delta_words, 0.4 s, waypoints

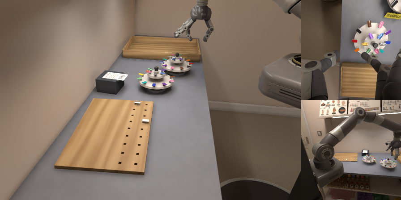R 278 360 1346, 0 100 0, -100 0 7, 59, tips 0 -42 176, 30 125 157, 0 40 178, -30 125 157. Base. Camera 580, 1 50 87, 100 -2 0

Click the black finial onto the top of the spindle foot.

done
